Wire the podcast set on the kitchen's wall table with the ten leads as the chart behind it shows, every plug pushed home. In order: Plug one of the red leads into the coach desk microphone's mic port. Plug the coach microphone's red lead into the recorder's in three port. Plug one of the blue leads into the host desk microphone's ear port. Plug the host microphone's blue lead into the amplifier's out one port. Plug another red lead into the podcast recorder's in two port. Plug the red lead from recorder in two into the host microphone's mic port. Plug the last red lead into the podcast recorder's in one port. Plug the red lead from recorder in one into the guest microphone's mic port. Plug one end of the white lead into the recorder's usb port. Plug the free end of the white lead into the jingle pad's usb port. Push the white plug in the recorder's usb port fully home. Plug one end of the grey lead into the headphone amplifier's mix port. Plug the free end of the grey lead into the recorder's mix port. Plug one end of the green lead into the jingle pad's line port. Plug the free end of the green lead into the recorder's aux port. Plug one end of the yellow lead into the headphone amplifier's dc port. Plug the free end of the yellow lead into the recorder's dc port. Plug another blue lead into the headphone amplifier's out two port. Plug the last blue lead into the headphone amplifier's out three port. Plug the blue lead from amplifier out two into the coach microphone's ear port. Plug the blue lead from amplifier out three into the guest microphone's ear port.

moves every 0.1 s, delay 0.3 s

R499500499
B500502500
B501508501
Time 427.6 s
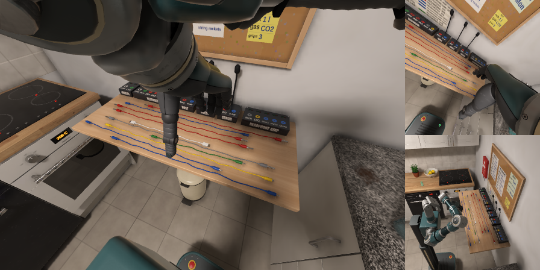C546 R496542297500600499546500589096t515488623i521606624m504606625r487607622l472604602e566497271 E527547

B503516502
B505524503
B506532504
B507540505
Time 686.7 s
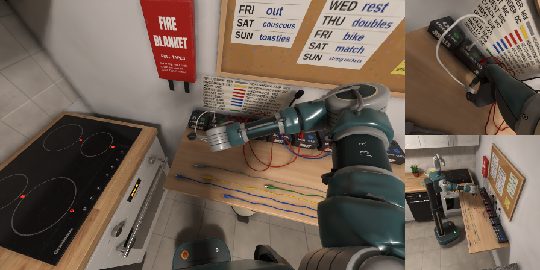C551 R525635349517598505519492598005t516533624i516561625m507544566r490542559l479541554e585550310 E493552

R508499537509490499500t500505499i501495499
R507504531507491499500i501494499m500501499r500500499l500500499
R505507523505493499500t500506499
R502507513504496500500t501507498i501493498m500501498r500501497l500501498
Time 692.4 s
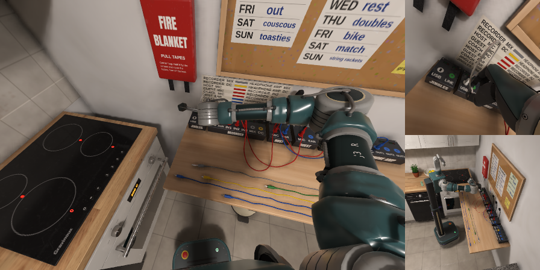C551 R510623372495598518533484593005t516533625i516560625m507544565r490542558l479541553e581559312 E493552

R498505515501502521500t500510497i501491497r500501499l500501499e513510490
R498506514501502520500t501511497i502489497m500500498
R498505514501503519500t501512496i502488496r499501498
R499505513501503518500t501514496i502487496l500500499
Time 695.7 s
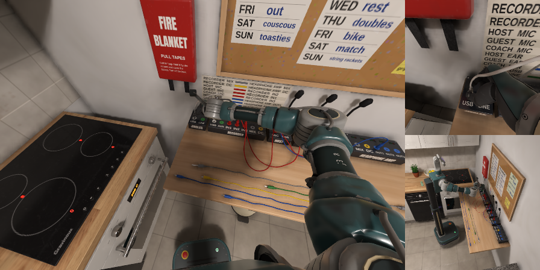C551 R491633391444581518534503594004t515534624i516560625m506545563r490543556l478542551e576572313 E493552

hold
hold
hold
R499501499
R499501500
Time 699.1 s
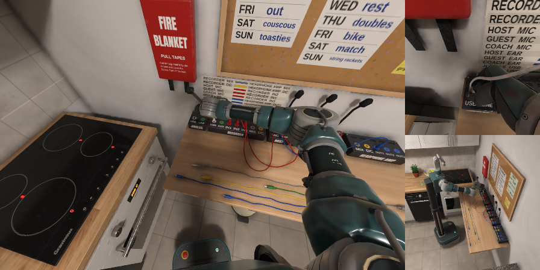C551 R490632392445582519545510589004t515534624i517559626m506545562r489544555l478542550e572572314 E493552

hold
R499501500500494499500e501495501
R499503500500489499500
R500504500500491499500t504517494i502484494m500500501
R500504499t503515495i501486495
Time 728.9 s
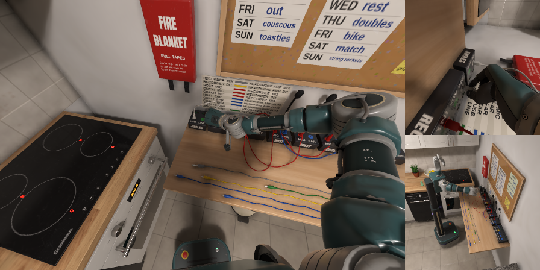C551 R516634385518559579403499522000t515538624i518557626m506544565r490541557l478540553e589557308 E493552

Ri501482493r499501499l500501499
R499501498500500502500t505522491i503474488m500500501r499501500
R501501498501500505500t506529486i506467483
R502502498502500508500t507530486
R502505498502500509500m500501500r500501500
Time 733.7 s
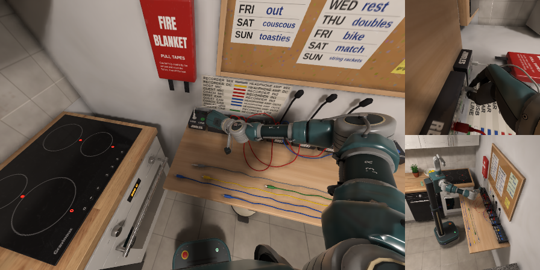C551 R516636385510558581404486522001t514536624i516559626m506545562r490543556l478542551e593567303 E493552

Ri500501500m500499506r500500504l501499505
R499499498i500499500m500500504r500500504l500500503
R499498498m500501504r500500502l500500503
R499497495m500500502r500500502
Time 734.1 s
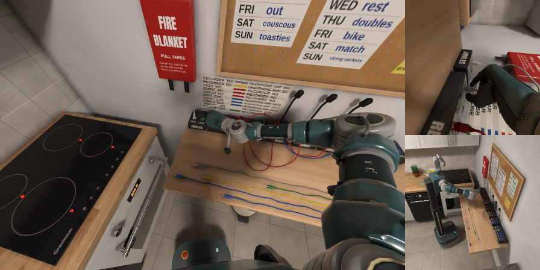C551 R516636385510558581404486522010t514530624i515564625m507545567r490542560l478540554e593567303 E493552

R498494491m500500502
R497491485r500499501l501500501
R496486480m500500502r500499501l501500501
R497485480501500500500
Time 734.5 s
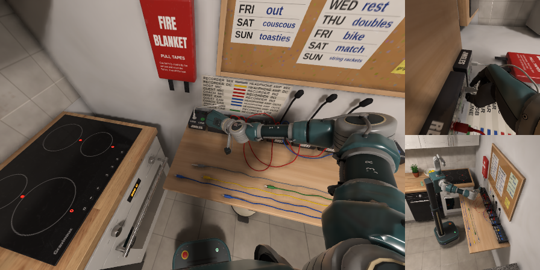C551 R516636384510558581404486522009t515530624i515563625m507545571r490541564l478539558e594567303 E493552

R497488484r500500501l500500501
R498493490m499499501
R499496495
hold
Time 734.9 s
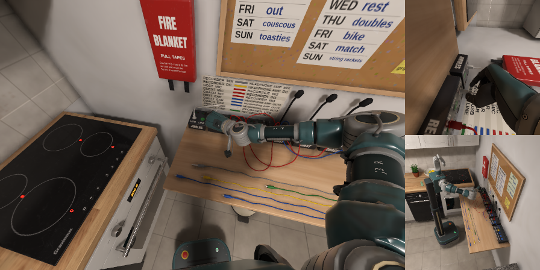C551 R515631377510557581404486522009t515530624i515563625m507544574r490540565l479539559e597563300 E493552

hold
hold
hold
Re504514493
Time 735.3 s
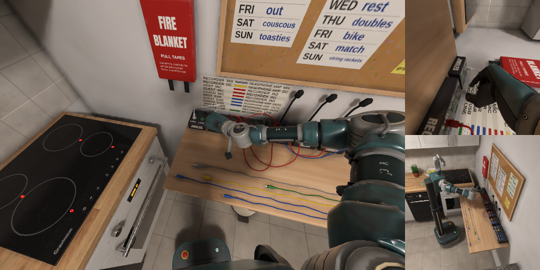C551 R515629375510557581404486522008t515530624i515563625m506543575r490541566l478539560e598563300 E493552

Re506525488
Re507529485
Re505527486
Re504526486
R499500499500501500500e502526486
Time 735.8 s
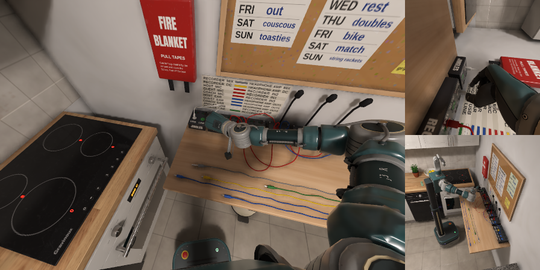C551 R515629375510558581404486522008t515530624i515563625m506543575r490541566l478539560e600570296 E493552

R500500499e501527485
Re500526485
Re499526485
R499499499e497525486
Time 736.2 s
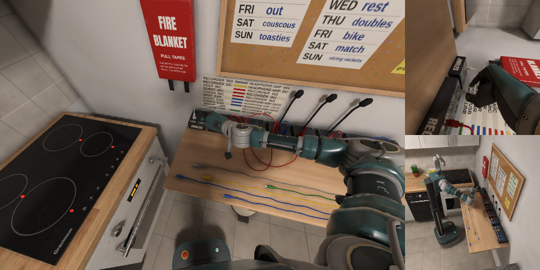C551 R515629375511558581404486523008t515530624i515563625m506543575r490541566l478539560e601581291 E493552

Re496526485
R500500499e494526485
R500500499e492527485
Re491527484
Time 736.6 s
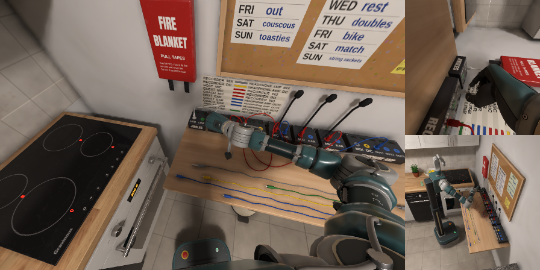C551 R514629375510558581404486522008t515530624i515563625m506543575r490541566l478539560e600588286 E493552

Re488528484
R500500499e486528484
Re483528483
Re486522487
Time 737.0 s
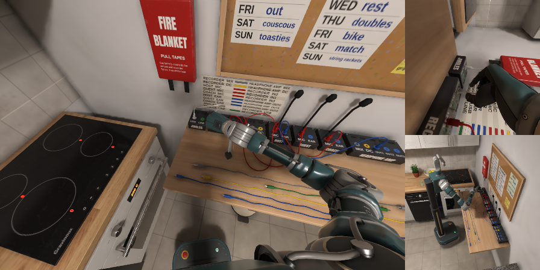C551 R514629375510558581404485522008t515530624i515563625m506543575r490541566l478539560e595602279 E493552

R499500498
hold
hold
R501497496500503500500
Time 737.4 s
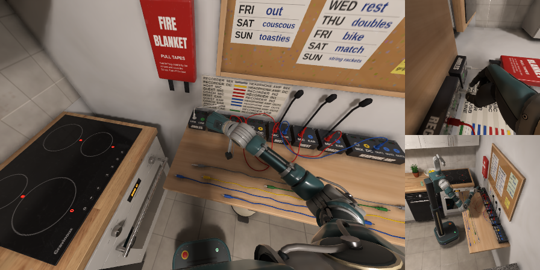C551 R515629375510558581404485522008t515530624i515563625m506543575r490541566l478539560e590610274 E493552

R504495491499507500500
R508492484499511501500
R512489479499515502500
R514488476499518502500
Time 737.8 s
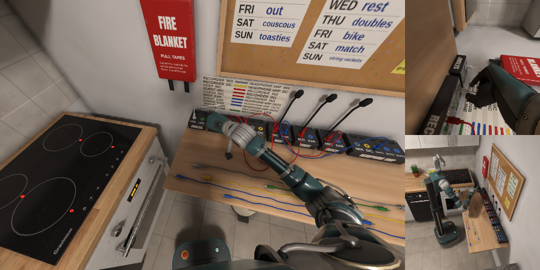C551 R516628374513558580405485526008t515530624i515563625m506543575r490541566l478539560e589612272 E493552

R516487475498520502500
R516486474498521502500
R518486474498520502500
R522488475499519502500
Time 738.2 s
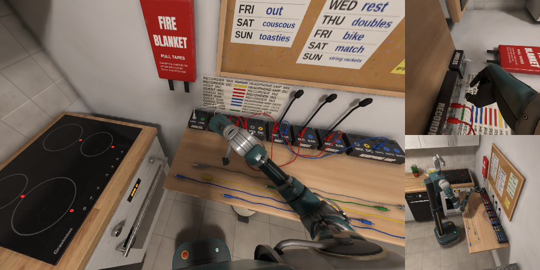C551 R522624365529560574414483548008t515530624i515563625m506543575r490541566l478539560e585620263 E493552

R528491475498518502500
R536494476498516502500
R543496476498514503500
R549498476498513503500
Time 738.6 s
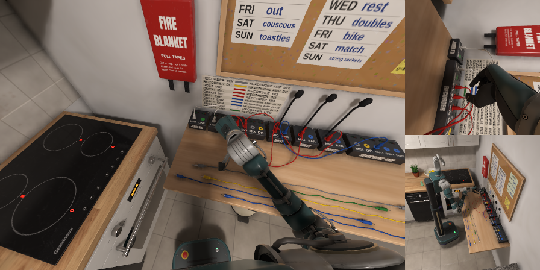C551 R532619355545563563430482569008t515530624i515563625m506543575r490541566l478539560e580625255 E493552

R550499476498512503500
R550499477498512503500
R550498477498512504500
R550498477498512504500
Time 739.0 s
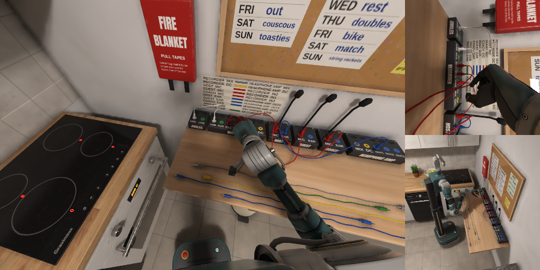C551 R552619345552568552445481581008t515530624i515563625m506543575r490541566l478539560e588622243 E493552

R550498477498512503500
R550499477498512503500
R550499477498512503500
R550499477498512504500
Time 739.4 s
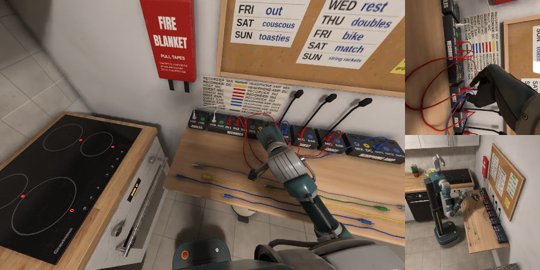C551 R572619336556572541460480589008t515530624i515563625m506543575r490541566l478539560e595616229 E493552

R550498477498512504500
R551499477497512503500
R551499477497512503500
R551499478498512503500
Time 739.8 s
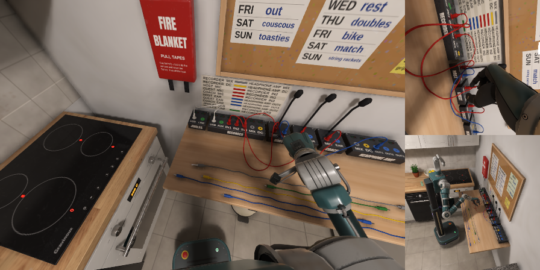C551 R593618327557577530476481595008t515530624i515563625m506543575r490541566l478539560e597610215 E493552

R550498478498512504500
R550499477498512504500
R551499477498512504500
R551499477498512503500
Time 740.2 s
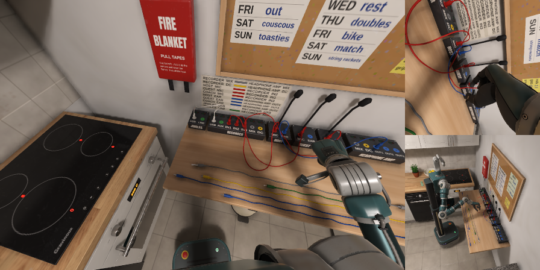C551 R612618319557580519491483598008t515530624i515563625m506543575r490541566l478539560e597607209 E493552

R551498478498512503500
R550499478497512503500
R550499478497512504500
R551499478498512504500
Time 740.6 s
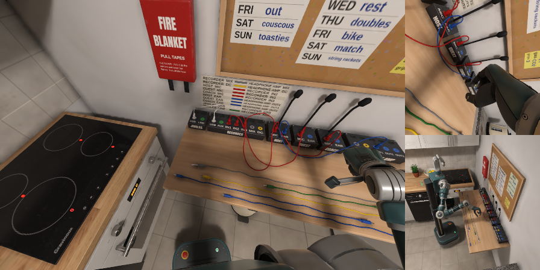C551 R636618308554584506510486599008t515530624i515563625m506543575r490541566l478539560e597603203 E493552

R551499478498512503500
R550499478498511503500
R549501477498510503500e512488505
R548506477498505503500
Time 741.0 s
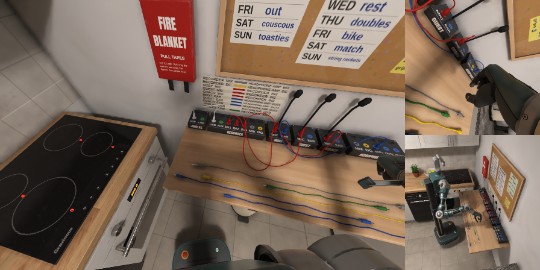C551 R657618299549587494527491596008t515530624i515563625m506543575r490541566l478539560e600600204 E493552

R547512477497499503500
R544518477497494503500
R539523478497491503500
R529526483498491502500
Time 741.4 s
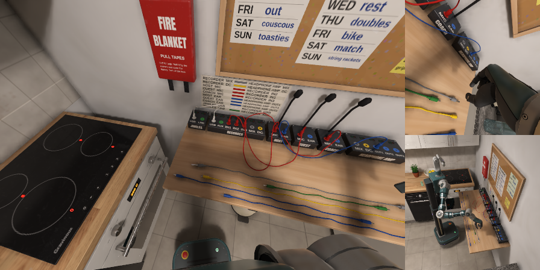C551 R674620290544589488535495593008t515530624i515563625m506543575r490541566l478539560e603597205 E493552

R519526488499493501500
R509522495
R502515499
R498508501
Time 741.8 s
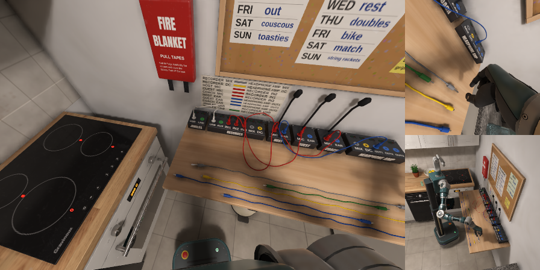C551 R690632282541591490524500597008t515530624i515563625m506543575r490541566l478539560e606593207 E493552

hold
hold
hold
hold
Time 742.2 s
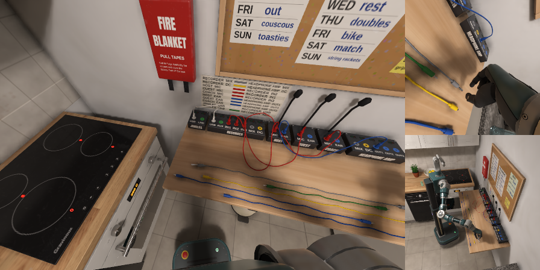C551 R691636282541591490523500597008t515530624i515563625m506543575r490541566l478539560e606594208 E493552

hold
hold
R498499502
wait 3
R495506503500499500500
R490512505
R487519507500499500500
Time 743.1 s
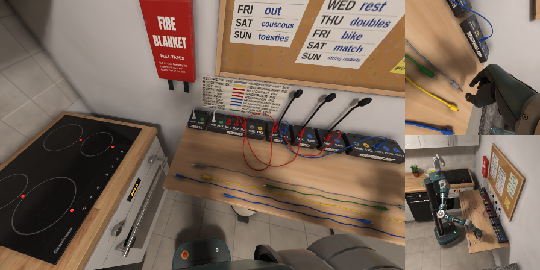C551 R691636282541591490523500597008t515530624i515563625m506543575r490541566l478539560e606594208 E493552

R487521508500499500500
R490520505
R495515503
R498510501
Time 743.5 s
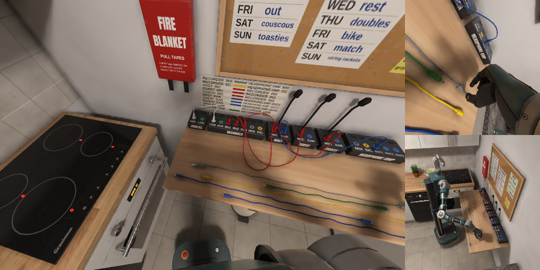C551 R687643285541591491522500598008t515530624i515563625m506543575r490541566l478539560e604597208 E493552

R499507500
hold
hold
hold
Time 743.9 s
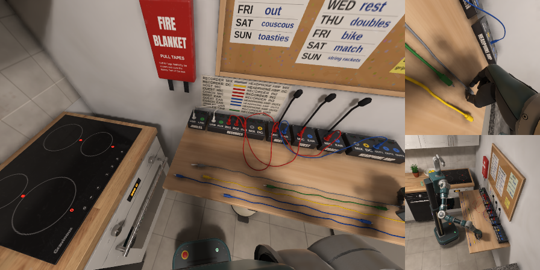C551 R686647285541591491521500598008t515530624i515563625m506543575r490541566l478539560e603599209 E493552

Rt501501500
hold
hold
R499501499
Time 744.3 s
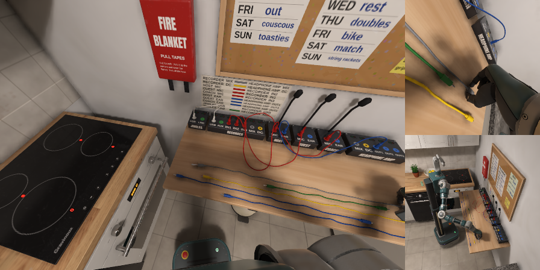C551 R686647285542591491521500598008t515530624i515563625m506543575r490541566l478539560e604599209 E493552

R499499499
hold
R498500499
hold
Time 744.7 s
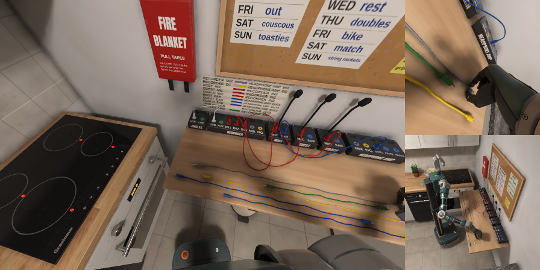C551 R686647285541591491521500598008t515531624i515563625m506543575r490541566l478539560e604599209 E493552

R498500499
hold
Rt501499500
Rt501500500
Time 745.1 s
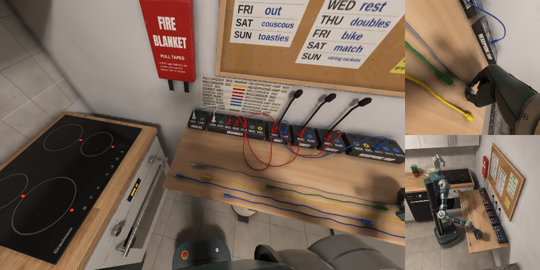C551 R686647285541591491521500598007t515531624i515563625m506543575r490541566l478539560e603599208 E493552

Rt500504500i500495500
hold
Rt500504500i501495500
Rt500504500i501493500
Rt500503499i501495498m500500499
Rt500507498i501491497m500500497r500500498l501500498
Rt501511496i502488495r500500497
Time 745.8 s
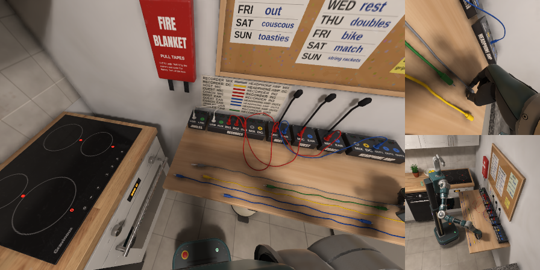C551 R686647285541591491521500598003t515534624i515561626m506543575r490541566l478539560e603599208 E493552

Rm500500497l501500497
Rt501512496i502488496m500500497r500500497l501500497
Rm500500497r500500497
Rm500500497l500500498
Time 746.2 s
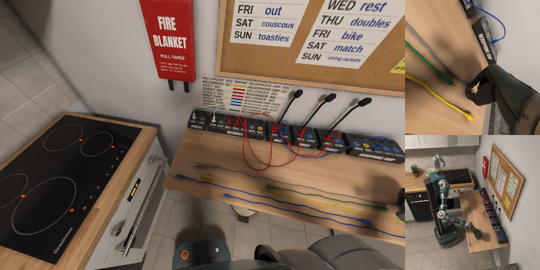C551 R686647285541591491521500598001t515535624i516559625m506543572r490541564l479539558e603599208 E493552

Rm500500497r500500497l500500498
hold
Rm500500497r500501497l500501498
R499498500
R499495500m500500497r500501498l500501498
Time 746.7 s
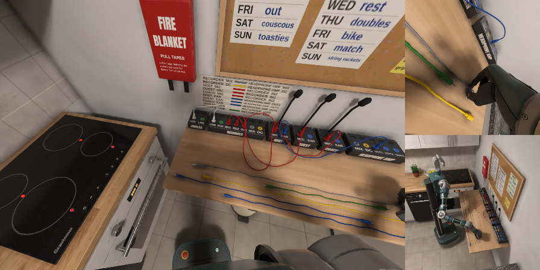C551 R686647285541591491521500598001t515535624i516559625m506544568r490540560l479539554e603599208 E493552

R499492501t501510497i501490497m500500497r500501498
R498486505501499500500t501506498i501494498m500501498l500501499
R498480510501498500500t501505499i501495499m500501500r500501500l500501500
R498474516502496500500m500500502r500500501l500500501
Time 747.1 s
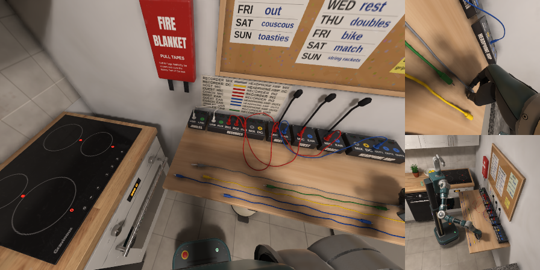C551 R686646285541591491521500598001t515535624i516559625m506544565r490541558l479540552e603599208 E493552

R498470521502495500500r500500502l501500502
R498473525503495500500m500499502
R498478530503495499500
R498487533503495500500
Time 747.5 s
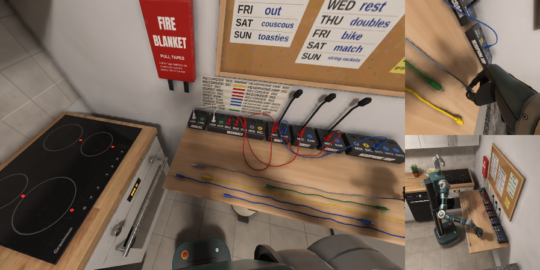C551 R686638289541591494518498598002t516535624i516559626m506545565r490542557l478541552e605597209 E493552

R498493537503494500500
R498498540503494500500
R497499541503494499500
R497499540503495499500
